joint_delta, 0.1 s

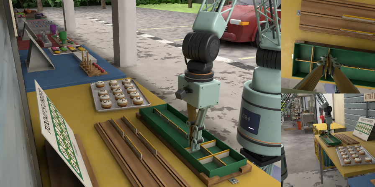R joints -22 35 109 0 36 22, 700 272 36, 0 0 -100, 0 -100 0, 1. Torso joints 24. Camera 1198 912 532, -39 -85 -36, -91 42 -1

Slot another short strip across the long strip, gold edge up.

R500501500500499500514
